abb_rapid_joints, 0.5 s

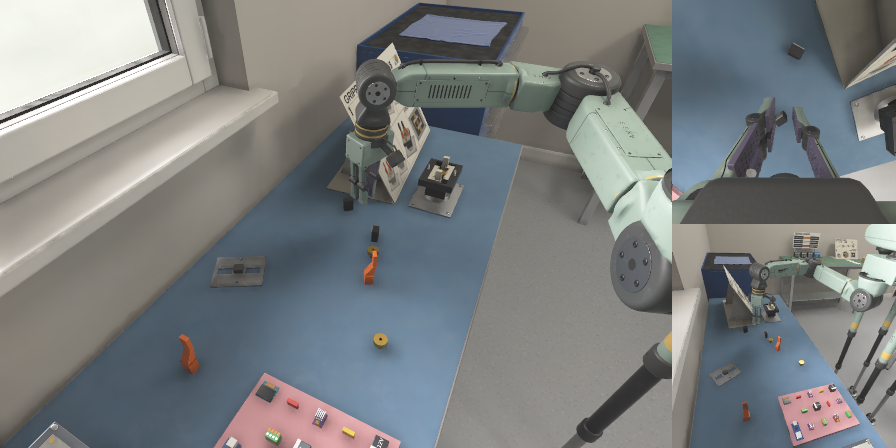R joints 67 99 -86 101 96 -90 53, 726 -146 111, 6 -3 -100, -32 -95 1, 22. Torso joints 617. Base. Camera 405 480 627, 41 -63 -66, -85 -53 -2
MoveAbsJ [67.4,99.1,-85.7,101.4,96.4,-90.3,53.4], vmax, fine, tool0;
g_MoveTo 22.1;
Set_torso [617.3];
Set_base [0.0,0.0,0.0];

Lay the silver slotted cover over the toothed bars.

MoveAbsJ [45.4,99.0,-91.0,90.2,92.0,-88.4,83.5], vmax, fine, tool0;
g_MoveTo 42.1;
Set_base [0.0,0.1,0.0];
